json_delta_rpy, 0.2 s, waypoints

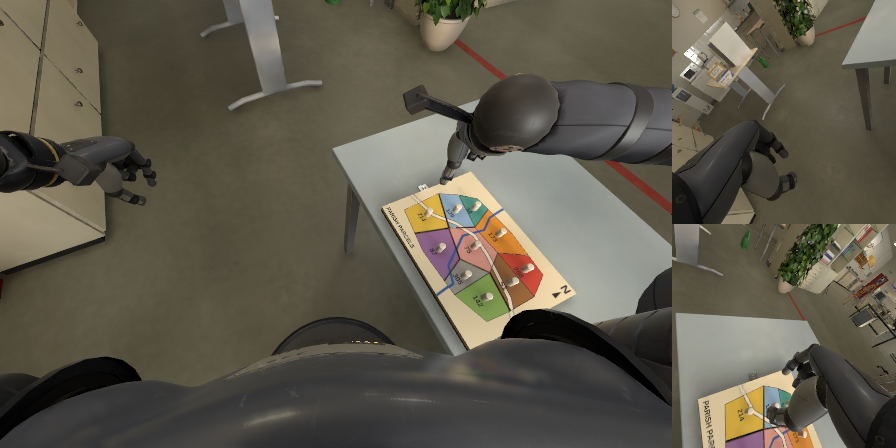R 419 -250 164, 0 0 -100, 87 -50 0, 34, tips 15 13 125, 15 80 126, 7 44 74, -10 40 66, -22 39 60. L 420 301 164, 0 0 -100, -97 24 0, 12, tips 15 -27 124, 15 -66 126, 7 -43 74, -10 -40 66, -21 -39 59. Base. Head -6 62. Camera 114 -6 547, 47 -5 -88, -10 -99 0

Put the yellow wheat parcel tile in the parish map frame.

{"done": true}
